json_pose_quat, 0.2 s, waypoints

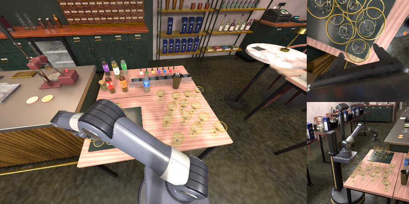R 366 494 139, 13 -16 -98, -76 -66 0, 91. Base. Head -7 48. Camera 19 146 777, 66 -8 -74, -12 -99 0
{"arm": {"position": [0.366, 0.494, 0.139], "rotation": [0.043, 0.905, -0.413, 0.093], "gripper": 0.091}, "base": [0.000, 0.000, 0.000], "head": [-0.123, 0.837]}

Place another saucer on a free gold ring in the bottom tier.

{"arm": {"position": [0.378, 0.418, 0.172], "rotation": [0.038, 0.927, -0.365, 0.083], "gripper": 0.098}}
